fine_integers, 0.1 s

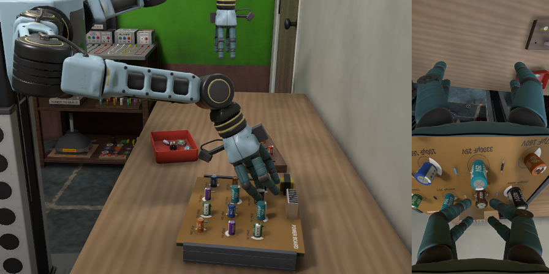R 552 -483 74, 50 -11 -86, 26 96 3, 29, tips 19 -23 131, 19 23 131, -19 22 131, -19 -22 131. L 543 177 232, 0 0 -100, 0 -100 0, 112, tips 19 66 131, 19 -66 131, -19 -66 131, -19 66 131. Base. Camera 359 -1288 480, 8 93 -35, 100 -8 2
55237,-48304,7404,3523,25821,-619,2927,1875,-2253,13053,1857,2294,13077,-1857,2167,13083,-1857,-2169,13072,54285,17674,23221,-31402,-3,37,11170,1855,6610,13104,1857,-6608,13104,-1857,-6608,13104,-1857,6614,13101,0,0,0

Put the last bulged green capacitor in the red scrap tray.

54989,-49340,10181,3552,26005,-587,2972,1876,-2276,13058,1857,2260,13072,-1857,2219,13058,-1857,-2182,13051,54285,17674,23217,-31412,-3,33,11170,1855,6610,13104,1857,-6608,13104,-1857,-6608,13104,-1857,6614,13102,-3,-5,3
